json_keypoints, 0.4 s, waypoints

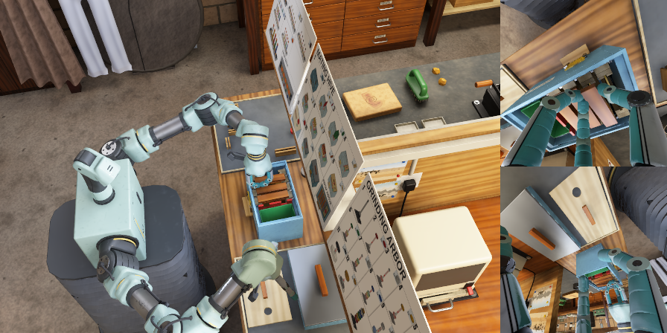R 484 -321 229, 13 34 -93, -50 84 23, 101, tips 0 -109 130, 29 16 146, -29 17 147. L 515 28 141, 1 -2 -100, -4 100 -2, 16, tips 0 32 147, 7 -4 147, -6 -4 147. Base. Camera 414 -936 1527, 5 60 -80, 98 -16 -7
{"right": {"points": [468.1, -362.3, 340.9, 514.3, -372.2, 215.0, 454.2, -270.8, 243.4], "thumb": [0.0, -109.4, 130.2], "index": [29.0, 16.4, 146.3], "middle": [-28.7, 16.6, 146.8]}, "left": {"points": [514.2, 30.1, 261.4, 514.7, 45.7, 141.1, 516.1, 10.2, 141.8], "thumb": [0.0, 31.7, 146.7], "index": [6.8, -4.2, 146.7], "middle": [-6.3, -4.2, 147.0]}, "base": [0.0, 0.0, 0.000]}

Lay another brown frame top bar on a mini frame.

{"right": {"points": [468.1, -362.5, 340.8, 514.4, -372.5, 214.9, 454.0, -270.7, 243.5], "thumb": [0.0, -109.9, 130.5], "index": [29.1, 16.6, 146.3], "middle": [-28.2, 16.4, 146.6]}, "left": {"points": [518.9, 29.8, 271.4, 513.9, 38.5, 151.4, 514.4, 17.7, 151.6], "thumb": [0.0, 19.5, 142.8], "index": [1.1, 3.5, 141.9], "middle": [-0.9, 2.8, 142.9]}}
